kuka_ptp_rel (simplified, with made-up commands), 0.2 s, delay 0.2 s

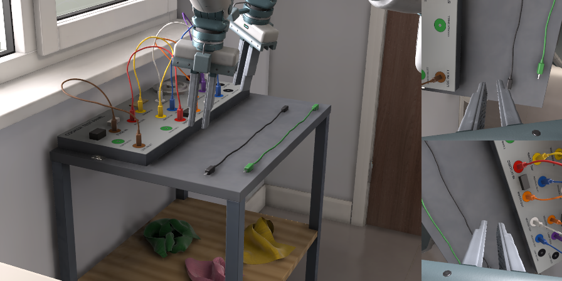R joints 94 16 -104 113 76 -84 40, 547 -21 903, 23 -10 -97, 83 -50 25, 19. L joints 107 43 -124 121 82 -63 1, 540 232 887, 11 0 -99, -97 -23 -11, 19. Torso joints 698. Base. Camera -82 1503 1394, 39 -84 -36, -90 -43 1

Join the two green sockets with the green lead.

R: PTP_REL {A1 0.35, A2 2.05, A3 -3.10, A4 2.45, A5 1.35, A6 -2.08, A7 -4.42}
L: PTP_REL {A1 -0.25, A2 -6.31, A3 -1.43, A4 0.34, A5 1.55, A6 -4.09, A7 3.38}
SET_torso({t1 2.6})
